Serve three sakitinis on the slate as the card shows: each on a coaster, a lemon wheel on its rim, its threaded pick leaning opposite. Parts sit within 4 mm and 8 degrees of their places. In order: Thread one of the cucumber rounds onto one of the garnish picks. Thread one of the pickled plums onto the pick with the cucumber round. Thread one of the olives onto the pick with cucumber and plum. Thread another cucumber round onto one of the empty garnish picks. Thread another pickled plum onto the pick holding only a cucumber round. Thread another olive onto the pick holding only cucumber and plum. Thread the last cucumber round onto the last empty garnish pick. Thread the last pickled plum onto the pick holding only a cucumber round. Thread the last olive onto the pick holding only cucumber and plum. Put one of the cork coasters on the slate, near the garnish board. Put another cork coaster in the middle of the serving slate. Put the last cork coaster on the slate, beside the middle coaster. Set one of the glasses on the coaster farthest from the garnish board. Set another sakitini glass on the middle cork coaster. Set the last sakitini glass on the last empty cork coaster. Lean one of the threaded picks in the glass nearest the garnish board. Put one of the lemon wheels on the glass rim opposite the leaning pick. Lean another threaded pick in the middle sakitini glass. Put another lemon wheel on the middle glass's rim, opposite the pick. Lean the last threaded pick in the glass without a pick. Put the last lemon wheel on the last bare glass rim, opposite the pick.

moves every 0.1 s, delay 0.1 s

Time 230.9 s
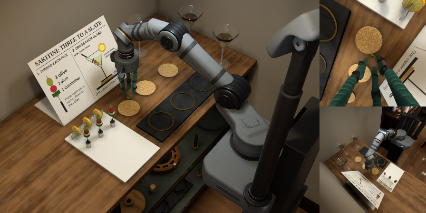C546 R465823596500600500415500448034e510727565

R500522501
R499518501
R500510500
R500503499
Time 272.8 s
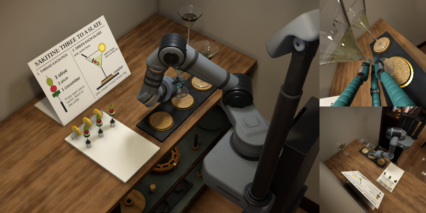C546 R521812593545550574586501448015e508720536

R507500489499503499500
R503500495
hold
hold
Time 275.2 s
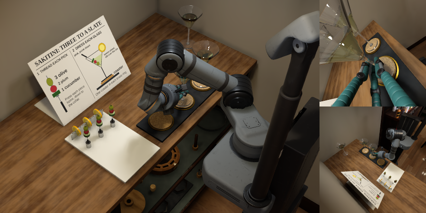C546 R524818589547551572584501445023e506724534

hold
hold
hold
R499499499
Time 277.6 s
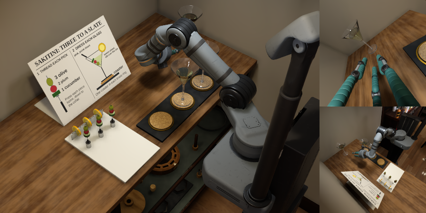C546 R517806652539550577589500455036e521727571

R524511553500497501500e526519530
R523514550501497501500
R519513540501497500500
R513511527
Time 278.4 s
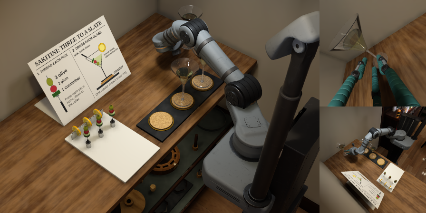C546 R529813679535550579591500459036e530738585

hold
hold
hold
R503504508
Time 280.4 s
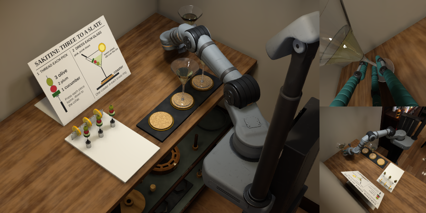C546 R536822694535550579592500460020e534752593

hold
hold
R500500500500500500493
R500499500500500500504
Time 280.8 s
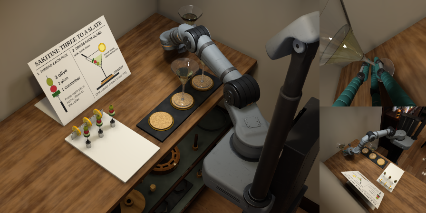C546 R536822694535550579592500460016e534752593

R499492500
R498484498
R491477490
R484476481
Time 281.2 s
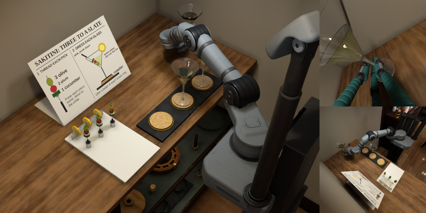C546 R535818693534550579592500460016e534747592

R475480472
R471485466
R469487463
R470488463
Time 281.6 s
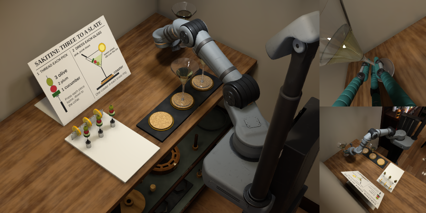C546 R524811681534550580592501461016e526737584

R471489461
R473491459
R476493457
R479495455500501499500
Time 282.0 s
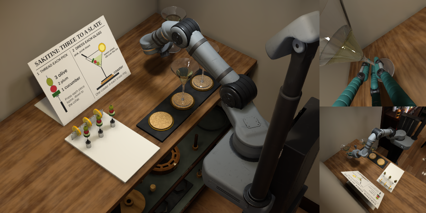C546 R512807664534550580592501461016e518730573

R482496454
R484497453
R487499453e489492474
R488500452
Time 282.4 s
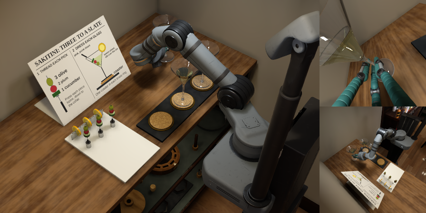C546 R504805644534550580592500460016e512726562

R489500452
R487499452
R488499452
R488500452
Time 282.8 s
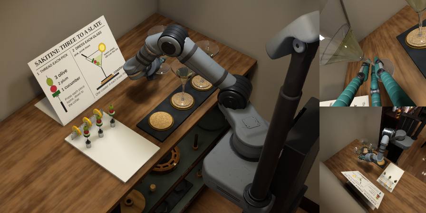C546 R498805624534550580592501460016e507723550

R491501451
R493501451
R495502451
R498504450
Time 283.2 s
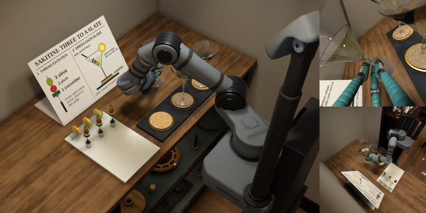C546 R495806603534550579592500460016e502721536

R502505450
R504506451
R507506452
R510507453e497502468
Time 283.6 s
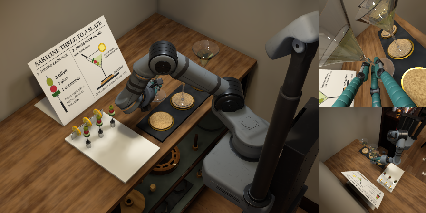C546 R495809582534550579592501460016e499721522

R510507456500501500500e500504470
R509506461
R507505471
R505503481
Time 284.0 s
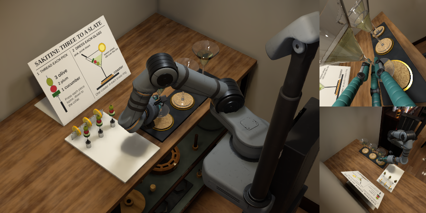C546 R499811564534550580592501460016e499722510

R503502490
R501500495
hold
hold
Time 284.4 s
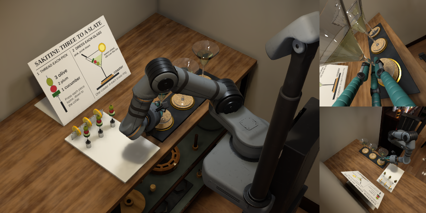C546 R500812560535550579592500460016e499722508

R501500500
hold
hold
hold
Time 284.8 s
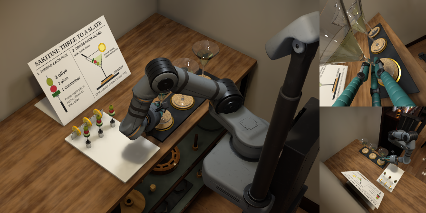C546 R500812560535550579591500460016e499722508

R500504500
R500509500
R500510500
R500508500
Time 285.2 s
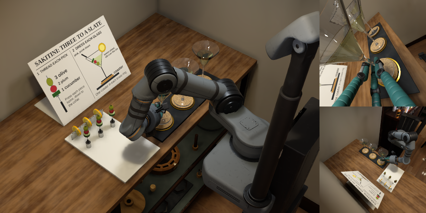C546 R500815560535550579591500460016e497725508

R500506499
R501505499
R500503500
R500501500
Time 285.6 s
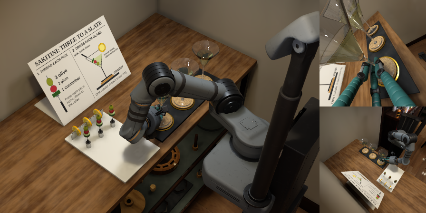C546 R500818560535550579591500460016e496726507

hold
hold
R500500500500500500516
hold
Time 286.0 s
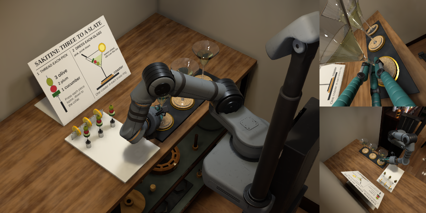C546 R500818560535550579591500460016e497726508

hold
hold
hold
hold
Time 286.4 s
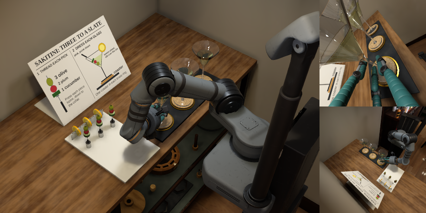C546 R500818560535551579591500460032e497726508

R498497495
R494490486
R491486478
R490485476
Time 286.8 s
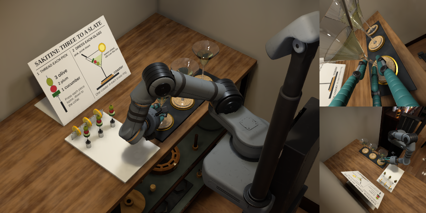C546 R498815556535551579591500460032e497724504

R492488482
hold
hold
R500500501
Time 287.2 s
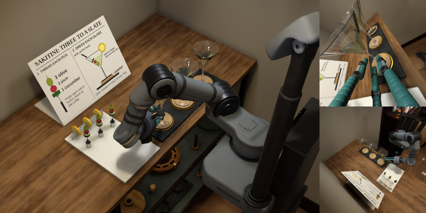C546 R496811550535551579591500460032e497722501

hold
R498498496503501505485
R495495491507504513500
R491491484512508523500
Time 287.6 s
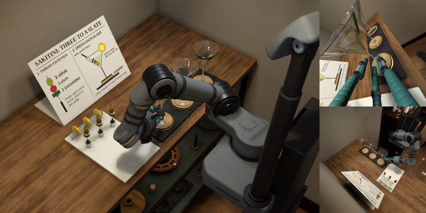C546 R495811549533550580591507458029e498722500

R486489477516511532500
R483490474517512537500
R482493474517512540500
R481496475516512541500e502516478
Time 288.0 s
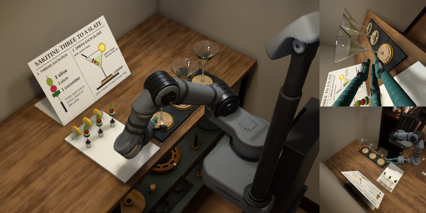C546 R489806539524545586567557452017e499724490

R479499476514511542500
R479502477513510543500
R477505476512509543500
R475506477510509543500
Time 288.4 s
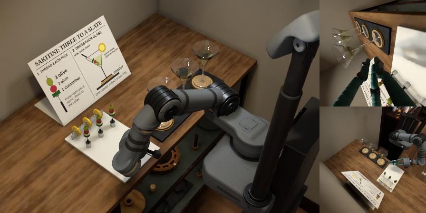C546 R480806529513537592510592461017e499733480

R475507479509508544500
R475508482508507544500
R474509484507507544500
R473509487506506545500
